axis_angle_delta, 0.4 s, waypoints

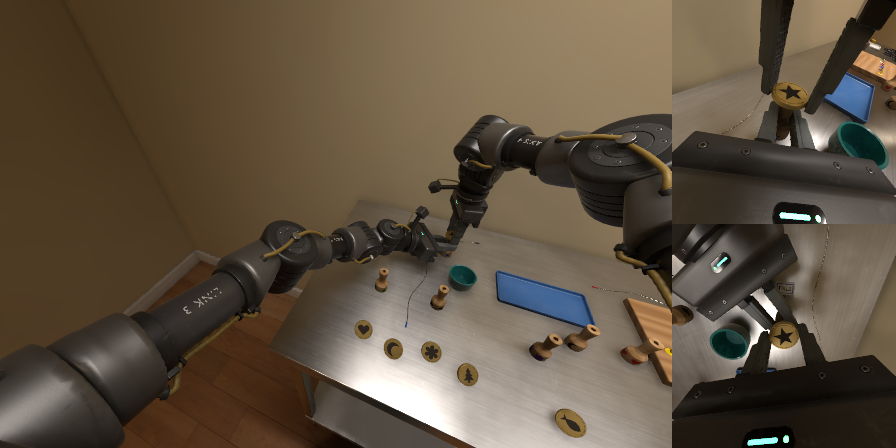R 681 -235 81, 0 1 -100, 100 -2 0, 39. L 680 -236 42, 30 -91 -29, -95 -31 0, 17. Base. Camera 132 12 560, 75 11 -66, 14 -99 0

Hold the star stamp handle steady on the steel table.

right position: 0.0 0.0 -0.6; rotation: -0.28 0.88 0.37 0.2; gripper: 2.9
left position: 0.0 0.0 0.0; rotation: -0.32 0.90 -0.31 0.2; gripper: 0.0
base: 0.0 0.0 0.0
